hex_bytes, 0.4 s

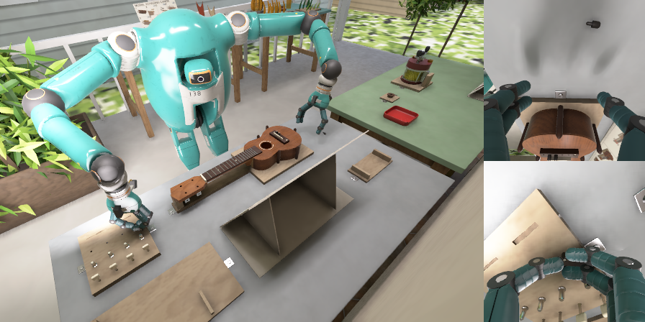R -348 631 389, -2 100 -9, 100 3 4, 0, tips 0 -10 129, 12 10 131, -12 4 128. L 275 588 852, -24 95 -18, 58 0 -82, 89, tips 0 54 145, 12 -53 147, -12 -53 147. Base. Camera 646, -2 68 73, 100 3 0

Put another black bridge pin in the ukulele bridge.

84989A6857E780982DFFC8008008008008008008008008008008008008008008004AA800800800800800800800800800800800800
